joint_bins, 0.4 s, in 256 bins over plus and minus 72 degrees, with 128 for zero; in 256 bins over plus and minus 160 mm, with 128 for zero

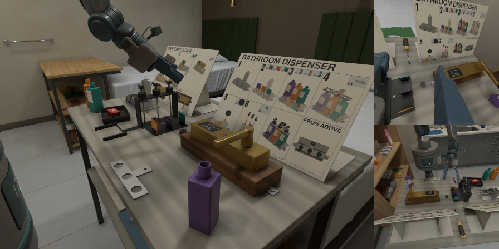R joints -25 39 116 -97 42 -32, 626 93 213, 63 -44 -64, -58 -81 -1, 90. Torso joints 262. Camera 195 -447 357, 60 69 -40, 75 -66 -2

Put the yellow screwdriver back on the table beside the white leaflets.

128 128 128 129 128 127 255 128
